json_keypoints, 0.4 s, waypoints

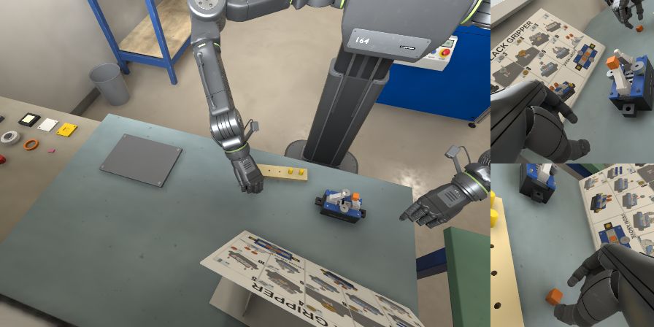R 527 -257 37, 0 0 -100, 64 77 0, 15, tips 12 20 105, 12 59 105, 5 36 62, -8 33 56, -18 33 50. L 525 131 103, 13 -18 -97, -69 69 -22, 13, tips 12 -21 105, 13 -58 106, 5 -36 62, -9 -34 56, -18 -33 50. Base. Camera 855 -166 677, -52 -18 -84, -30 95 -1
{"right": {"points": [526.7, -256.2, 156.5, 515.4, -270.2, 36.6, 537.6, -243.2, 36.5], "thumb": [12.4, 20.0, 104.6], "index": [12.5, 58.9, 105.2], "middle": [5.2, 36.3, 62.2], "ring": [-8.3, 33.5, 55.9], "little": [-17.6, 33.2, 49.7]}, "left": {"points": [509.6, 152.9, 219.5, 513.9, 142.7, 98.9, 536.9, 119.5, 106.3], "thumb": [12.4, -21.3, 104.6], "index": [13.0, -58.3, 105.6], "middle": [5.2, -36.3, 61.9], "ring": [-8.7, -33.6, 55.6], "little": [-18.1, -32.9, 50.0]}, "base": [0.0, 0.0, 0.000]}

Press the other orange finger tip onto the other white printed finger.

{"right": {"points": [523.6, -253.1, 134.5, 512.2, -267.0, 14.6, 534.6, -239.9, 14.5], "thumb": [12.5, 19.9, 104.6], "index": [12.4, 58.8, 105.1], "middle": [5.1, 36.3, 62.4], "ring": [-8.4, 33.4, 55.8], "little": [-18.2, 33.2, 49.2]}, "left": {"points": [508.7, 152.6, 218.5, 512.9, 142.5, 97.8, 536.1, 119.1, 105.3], "thumb": [12.3, -21.4, 104.6], "index": [12.9, -58.1, 105.5], "middle": [5.2, -35.7, 61.4], "ring": [-8.7, -33.6, 55.7], "little": [-17.9, -32.9, 50.1]}, "base": [-0.2, 0.6, 0.000]}
